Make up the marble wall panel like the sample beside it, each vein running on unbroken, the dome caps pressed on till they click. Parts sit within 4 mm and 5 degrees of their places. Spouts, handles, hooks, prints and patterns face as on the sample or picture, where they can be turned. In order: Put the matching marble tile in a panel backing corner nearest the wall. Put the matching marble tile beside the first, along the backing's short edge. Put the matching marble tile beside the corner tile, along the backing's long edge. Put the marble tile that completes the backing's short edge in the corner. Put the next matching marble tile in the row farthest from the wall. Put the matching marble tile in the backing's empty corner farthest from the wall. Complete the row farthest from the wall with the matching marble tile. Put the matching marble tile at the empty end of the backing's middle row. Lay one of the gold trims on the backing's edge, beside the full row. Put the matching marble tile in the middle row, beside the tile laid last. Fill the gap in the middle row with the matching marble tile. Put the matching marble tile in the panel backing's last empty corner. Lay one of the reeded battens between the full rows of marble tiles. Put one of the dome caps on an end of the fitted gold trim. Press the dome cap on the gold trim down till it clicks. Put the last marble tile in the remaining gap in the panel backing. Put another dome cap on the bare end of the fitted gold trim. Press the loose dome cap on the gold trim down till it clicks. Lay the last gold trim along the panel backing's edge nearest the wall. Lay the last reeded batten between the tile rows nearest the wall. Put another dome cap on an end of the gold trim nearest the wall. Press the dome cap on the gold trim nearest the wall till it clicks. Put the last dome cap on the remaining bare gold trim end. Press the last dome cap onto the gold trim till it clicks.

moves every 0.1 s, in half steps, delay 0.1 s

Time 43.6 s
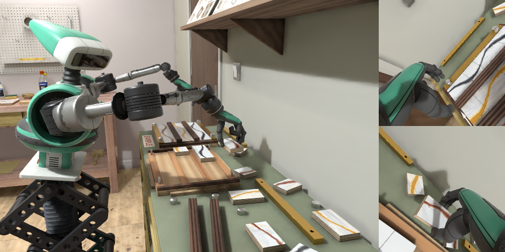C514 R532587532505599490594499533051t515514624i524580625m506580625r490540560l479540554e466532452 L491572658499600500401499510064t515493624i524413626m506414625r490460566l479461560e387541659

R381502516499506498500
R382500518499506498500r500501499
R384500517502506499500e497486499
R384500517502506499500t500510499i500495499m500495499l500501499e499484509
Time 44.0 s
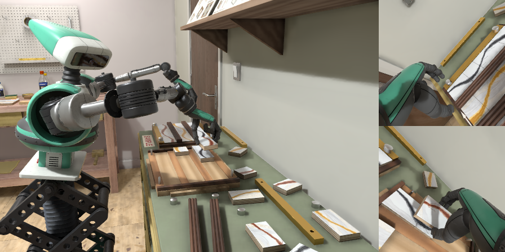C514 R509586535507599491596496529051t515514624i523581626m506580625r490541558l478541552e464529448 L491572658499600500401499510064t515493624i524413626m506414625r490460566l479461560e386541659

R382502518499506498500t500511499m500494499r499501499e504482520
R382500518499506498500e508480531
R386504517500506500500e511486543
R398508515500506500500e513488548
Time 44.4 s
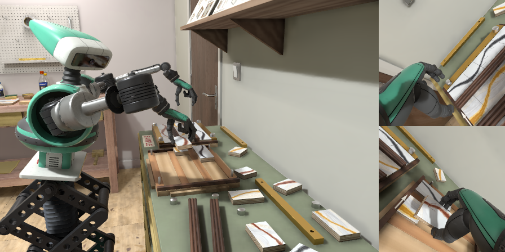C514 R485586538509599491597493525051t515514624i524580625m507580625r490542557l478542551e464525451 L491572658499600500401499510064t515493624i524413626m506414625r490460566l479461560e387541659

R426524511500504500500e514498544
R456532507t501510499i500496500m500495499r500501499e512506532
R482524503
Rt501509499
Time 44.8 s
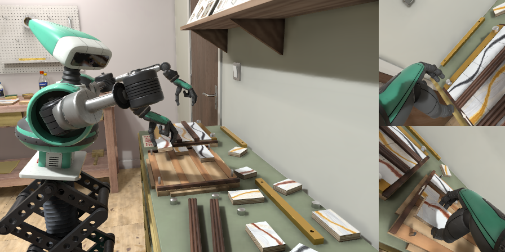C514 R469590540510599491597492522051t515514624i524580625m507580625r490542556l478542551e467524459 L491571658500600500401500510064t515493624i524413626m506414625r490460566l479461560e386541659

Rt500509499
hold
R498500501
R497508499497498499500
R497518499493498498500
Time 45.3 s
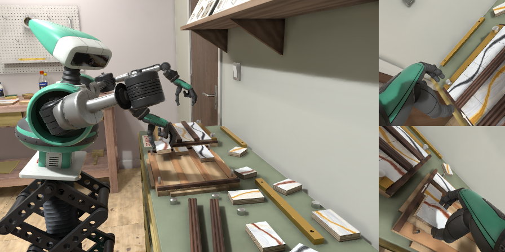C514 R468591540509599491597493522051t515514624i524580625m507580625r490543556l478542551e467525460 L491572658499600500401500510064t515493624i524413626m506414625r490460566l479461560e386541659

R497526499
R498528501
R497526499
R500520500
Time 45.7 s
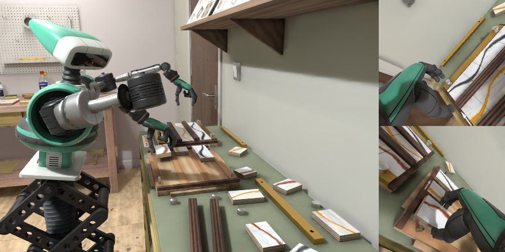C514 R468596540510599488597493523051t515514624i524580625m507580625r490543556l478542551e468527462 L491572658499600500401500510064t515493624i524413626m506414625r490460566l479461560e386541659

R496510501
R493504504499500503500t500507499i500497500m500496499
R495504506497500509500t500502500i500499500m500499500
R499506504498500513500t500499500i500501500m500501500
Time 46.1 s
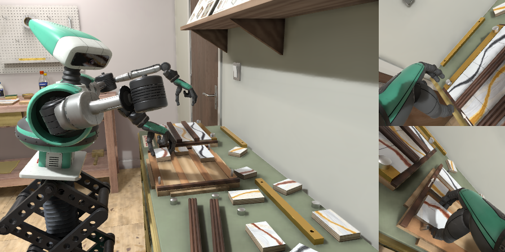C514 R467599540510599488597493523051t515514624i524581625m507580625r490543556l478542551e469529464 L491571658499600500401500510064t515493624i524413626m506414625r490460566l479461560e386541659

R500504500499500511500t500498500i500501500m500501500
Rt500497500i500501500m500501500
Rt500497500i500502500m500502500
Rt500496500i500503500m500503500
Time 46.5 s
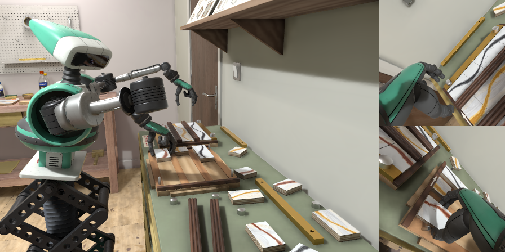C514 R467600541503599487597500523055t515513624i524583625m507583625r490543556l478542551e469530463 L491572658499600500401500510064t515493624i524413626m506414625r490460566l479461560e386541659

Ri500503500m500503500
Ri500503500
R500496500m500500499
R500478500i500502500m500499500e495482497
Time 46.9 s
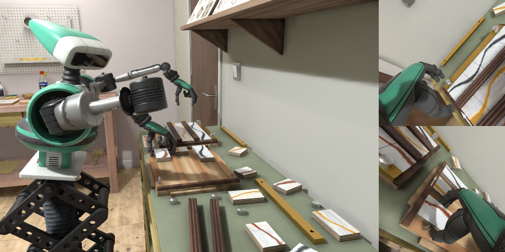C514 R467600541503599487597500523062t515509624i524586625m507586625r490543556l478542551e469530463 L491572658499600500401500510064t515493624i524413626m506414625r490460566l479461560e386541659

R506458498t500499500i500499500r500499502l500499502
R522444485503508501500i500498500r500499504l500499503
R546444467504516501500r500497505l501498506
R571462451506524500500r500499506l500499503
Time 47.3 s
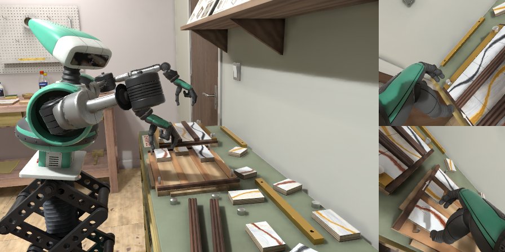C514 R470591539502599488598500519062t515509624i524586625m507585625r490542559l478541553e467526460 L491572658500600499401500510064t515493624i524413626m506414625r490460566l479461560e386541659

R588484441507528502500m500501500r500500504l501498504
R593498435507532502500r500501503l501499503e477514440
R595500435508532500500r500500502e478512448
R593498435510532497500r500500502l500500502e480514456
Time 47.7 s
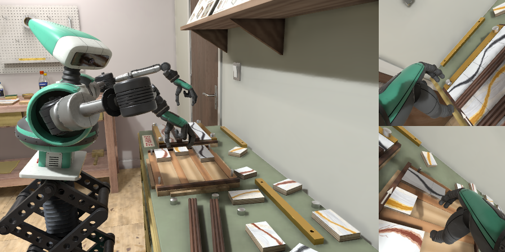C514 R488588527499600493600501499062t515508624i524585625m507586625r490541564l479539558e463527447 L491572658499600500401499510064t515493624i524413626m506414625r490460566l479461560e386541659

R593498435508532498500t500499500i500501500l500500501e482516464
R593500435508532498500r500499501e487512473
R593500435508532498500
R593500435509532495500
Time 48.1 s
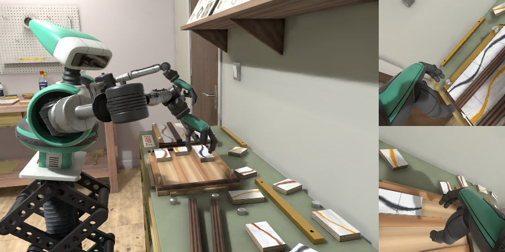C514 R508588514499600499597501476063t515508624i524586625m507586625r490540566l479539559e459530439 L491572658500600500401500510064t515493624i524413626m506414625r490460566l479461560e386541659

R594500437509532495500
R593500435507532496500
R592498438507532496500e507506508
R592498438506532494500e508500512
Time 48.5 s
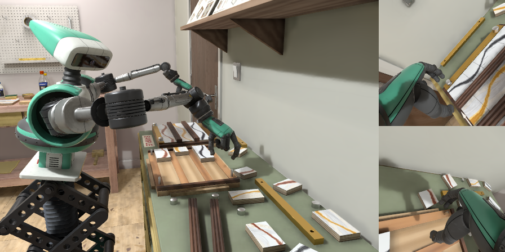C514 R528588501502600505589501454063t515508624i524586625m507586625r490540566l479539559e458533437 L491571658500600500401500510064t515493624i524413626m506414625r490460566l479461560e387541659

R592498438506532494500
R592502438506532494500
R594500439508532491500t500499500i500501500m500501500
R594500437506532492500
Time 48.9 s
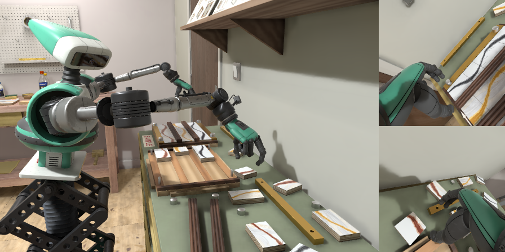C514 R547588488507599509576501435063t515508624i524586625m507586625r490540566l479539559e461534440 L491572658500600500401500510064t515493624i524413626m506414625r490460566l479461560e386541659

R590500438506532492500
R584510447506528492500
R574522454504526492500
R547532471500516494500e521516546
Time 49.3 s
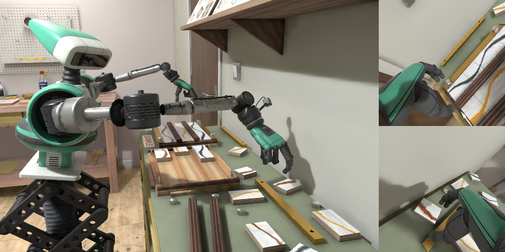C514 R566589476514598511560501420065t515507624i524587625m507587625r490540566l479539559e466538449 L491571658500600500401500510064t515493624i524413626m506414625r490460566l479461560e386541659

R522538489501508496500
R506524498
R501510502
hold
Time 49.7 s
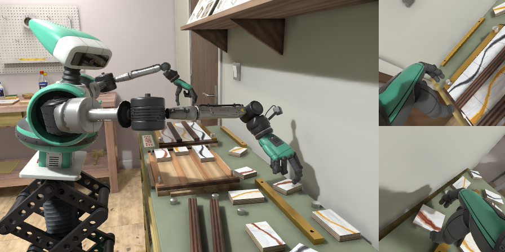C514 R571595473516598511555500417065t515507624i524587625m507587625r490540566l479539559e469541456 L491572658499600500401500510064t515493624i524413626m506414625r490460566l479461560e386541659

hold
R499514503
R498530501t500502500i500497500m500498500
R498538501t500505500i500498500
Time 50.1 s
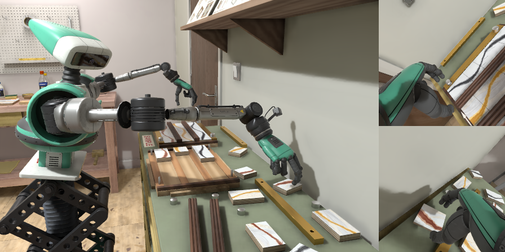C514 R570598473516598511556500417065t515507624i524587625m507587625r490540566l479539559e469541456 L491572658499600500401500510064t515493624i524413626m506414625r490460566l479461560e386541659

R500534500t500502500
R498524501t500505500i500495500m500495500
R498510501t500504500
R499502498t500504500i500495500m500495500
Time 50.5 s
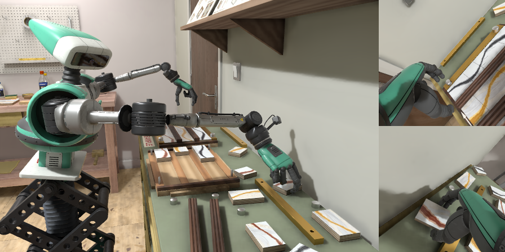C514 R570604473516598511556500417057t515511624i524583625m507583625r490540566l479539559e469545456 L491572658499600500401499510064t515493624i524413626m506414625r490460566l479461560e386541659

Rt500504500
R500500500t501513499i499495500m499495499r500501498l500500498
R498496501t501521497i499491499m499491498r500500497l501500497
R498478501t501521497i499490499
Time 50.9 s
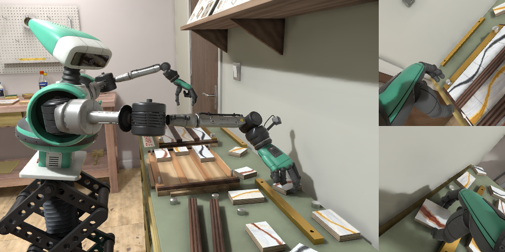C514 R570604473516598511556500417051t515514624i524580626m506580625r490540565l478539558e469545456 L491572658499600500401500510064t515493624i524413626m506414625r490460566l479461560e386541659

R498454501t501519497i499489499m500489498r500500497l501501497
R495428506500498500500t501516498i499491499m500491498r500500497
R486416515500496500500t501513498i500492499m500493498l500500498e491458486
R465424536499488498500t501511499i500494500m500494499r500500497l500500498
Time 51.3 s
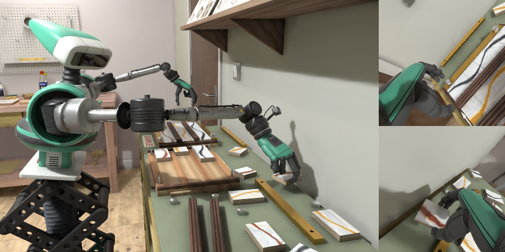C514 R570593474516598511556500417050t515515625i523580625m506580625r490540561l479540555e469542455 L491572658499600500401499510064t515493624i524413626m506414625r490460566l479461560e386541659

R442444556499482498500t500509499i500495499m500495499l500500498
R428468571499478498500t500508499m500496499r500501497l500501498
R419488577499476498500i499496499
R417500583500474500500r500501499l500501499e482490470
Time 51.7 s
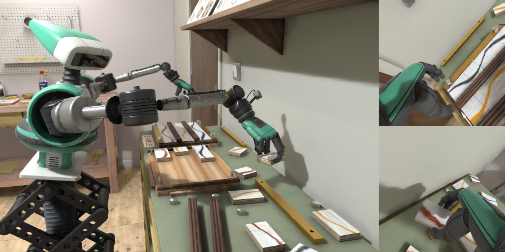C514 R558583486517598512566498425051t515514624i524580625m506580625r490541558l479540553e465535447 L491571658499600500401500510064t515493624i524413626m506414625r490460566l479461560e387541659

R419500582502474499500t501509499m500496500r500501499l500501499e484490476
R419500582502474499500t501511499i500495500e488492483
R417504583502472499500m500495500r500501499e492496488
R417502583501472497500m500495499r499501499e497494497
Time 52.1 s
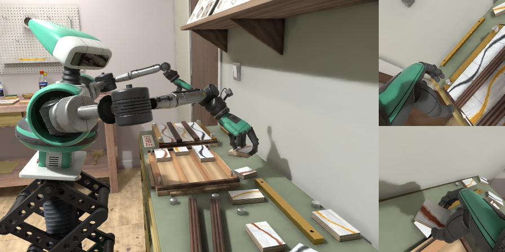C514 R540584503515598516579497439051t515514624i524580625m506580626r490542557l478541552e461533442 L491572658499600500401499510064t515493624i524413626m506414625r490460566l479461560e386541659

R417498584501474497500
R417502583500474500500t501510499r500501499
R419498584502474499500t501509499r500501499
R417500583502474499500m500496499e510494520
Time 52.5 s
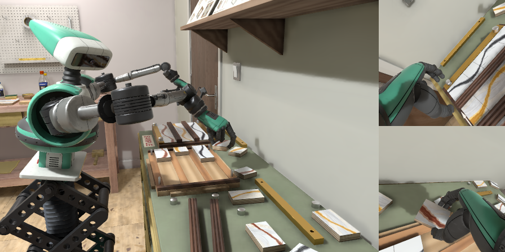C514 R523584520514597519589496455051t515514624i524580625m506580625r490543556l478541551e461532442 L491571658499600500401500510064t515493624i524413626m506414625r490460566l479461560e387541659

R417500583502474499500i499496500e511486528
R419500582502474499500t500509499
R419494584504472499500
R416506581502472499500
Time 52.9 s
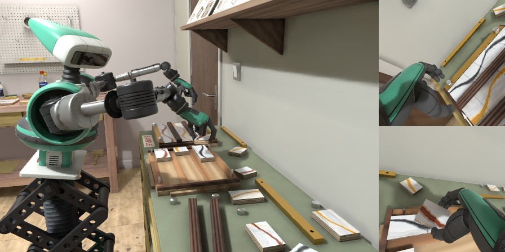C514 R506583537511597522596495472051t515514624i523580626m506580625r490543556l478541551e464529447 L491571658500600500401500510064t515493624i524413626m506414625r490460566l479461560e386540659

R421500581501474497500e518492551
R419500582502474499500e516484558
R419498582502474499500
R419496582502474499500
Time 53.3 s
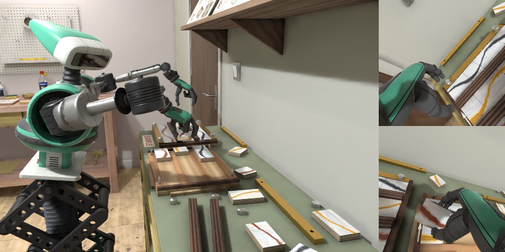C514 R489584554508596525599495491051t515514624i523580626m506580625r490543556l478541551e467528457 L491572658499600500401499510064t515493624i524413626m506414625r490460566l479461560e386541659

R418498580504474499500
R418500580504474499500e507494571
R418500580504474499500e503492577
R422500579502476499500e500496580
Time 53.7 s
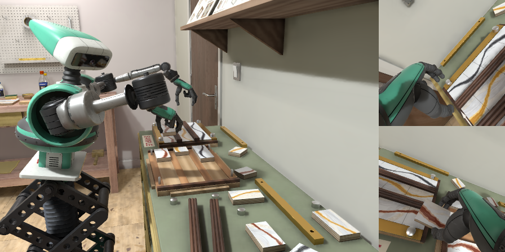C514 R472584571504596528599493509051t515514624i523580626m506580625r490543556l478541551e470527472 L491571658500600500401500510064t515493624i524413626m506414625r490460566l479461560e386541659

R428504573502480499500e498500574
R444502557502486499500
R459508538502492499500
R479504519
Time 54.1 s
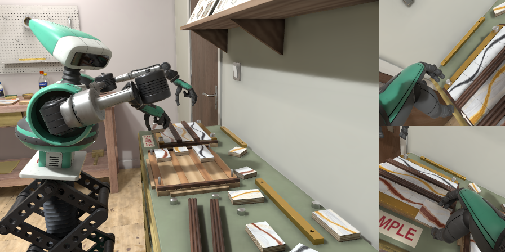C514 R458585585501596529597493522051t515514624i523580626m506580625r490543556l478541551e470526487 L491572658499600500401500510064t515493624i524413626m506414625r490460566l479461560e386541659

hold
R500500500
hold
B500499500
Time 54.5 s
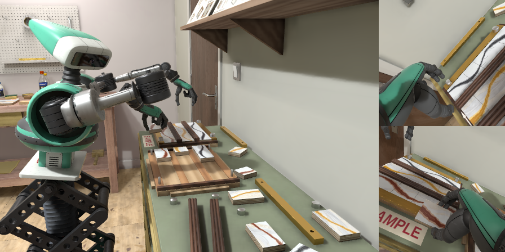C514 R456585586501596529597492522051t515514624i523580626m506580625r490543556l478541551e469527491 L491572658499600500401500510064t515493624i524413626m506414625r490460566l479461560e386541659

R500498500 B500494500
B501484500
B501471500
B501459501
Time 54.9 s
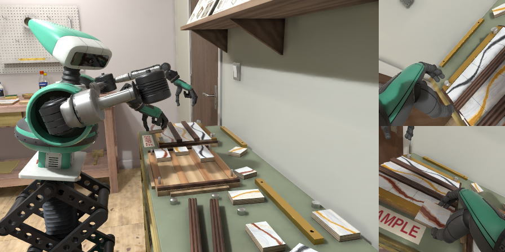C514 R457585584501596529597492522051t515514624i523580626m506580625r490543556l478541551e470527488 L492572655500600499401500510064t515493624i524413626m506414625r490460566l479461560e387541657

B501449501
B502441501
B502436500
B502433501
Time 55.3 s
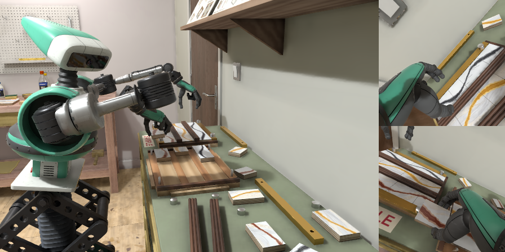C514 R462585561501596529597492523051t515514624i523580626m506580625r490543556l478541551e475527469 L497572633500600499400500510064t515493624i524413626m506414625r490460566l479461560e392541637

B502432501
B502433501
B502437500
B502444500
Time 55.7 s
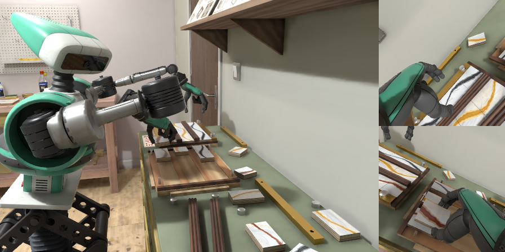C514 R469585534501596530597492523051t515514624i523580626m506580625r490543556l478541551e482527441 L504571606499600500400499510064t515493624i524413626m506414625r490460566l479461560e398541610

B502452501
B501462501
B500473500
B500485500
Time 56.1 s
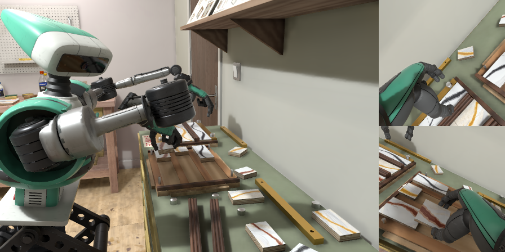C514 R474585515500595530597492523051t515514624i523580626m506580625r490543556l478541551e487527421 L508571587499600500400499510064t515493624i524413626m506414625r490460566l479461560e403541590

hold
hold
hold
hold
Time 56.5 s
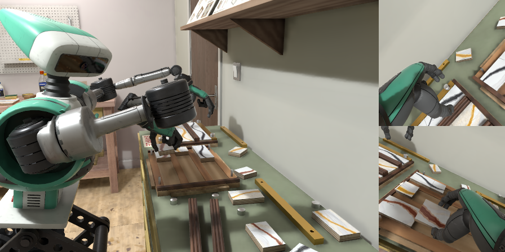C514 R474585514501596529597492523051t515514624i523580626m506580625r490543556l478541551e487527418 L508572586499600500400500510064t515493624i524413626m506414625r490460566l479461560e404541586

hold
R499510496
R499522498497500499500
R497526499
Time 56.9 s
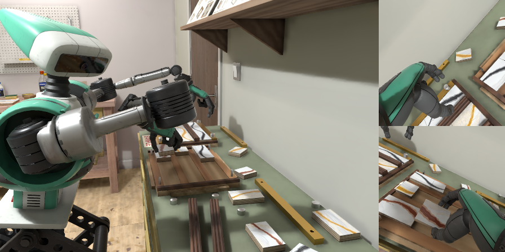C514 R474587513501596529597492523051t515514624i523580626m506580625r490543556l478541551e488527418 L508571585500600500400500510064t515493624i524413626m506414625r490460566l479461560e404541586

R499524498497500499500
R499524498
R499526498
R497528499
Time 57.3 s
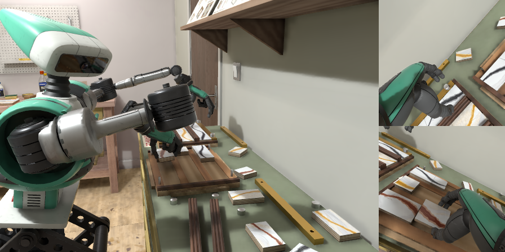C514 R474592513501596528597492523051t515514624i523580626m506580625r490543556l478541551e488530419 L508572586499600500400500510064t515493624i524413626m506414625r490460566l479461560e404541586

R500528500
R500524500e500506506
R500520500e498500507
R495512504499500503500i501495499e499504509
